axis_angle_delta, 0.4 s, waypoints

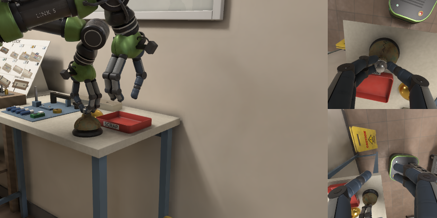R 457 -364 1054, -7 -1 -100, -98 -16 7, 45, tips 0 -31 146, 12 30 146, -12 30 146. L 498 -113 960, 3 -11 -99, -22 97 -11, 16, tips 0 16 144, 12 -16 146, -12 -17 146. Base. Camera 12 -927 1196, 70 68 -24, 70 -71 4

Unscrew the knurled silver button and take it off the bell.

right position: 0.0 0.0 0.0; rotation: -0.92 0.38 0.00 0.1; gripper: 4.5; thumb: 0.0 0.0 -0.1; index: 0.0 0.0 0.0; middle: 0.0 0.0 0.0
left position: -0.1 -0.2 -0.2; rotation: 0.00 0.01 1.00 50.2; gripper: 0.1; thumb: 0.0 -2.3 -1.2; index: 0.0 1.8 -0.7; middle: 0.0 2.0 -0.8
base: 0.0 0.0 0.0
